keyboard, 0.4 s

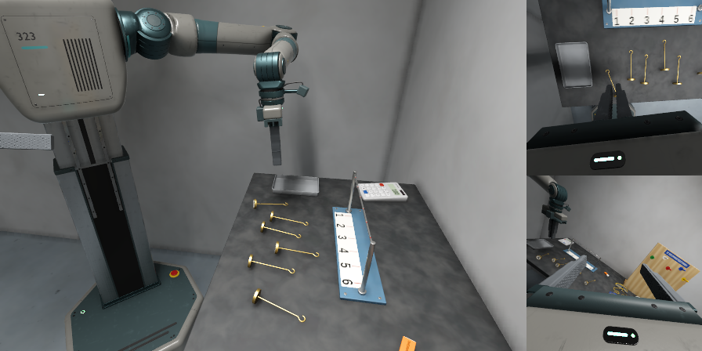R -344 152 384, 99 7 9, 11 -40 -91, 128. L 40 374 793, 9 99 -6, -6 -6 -100, 9. Camera 541, 0 47 88, 100 0 0

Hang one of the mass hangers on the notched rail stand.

L> a2 f85 w3 i2 q10 j7
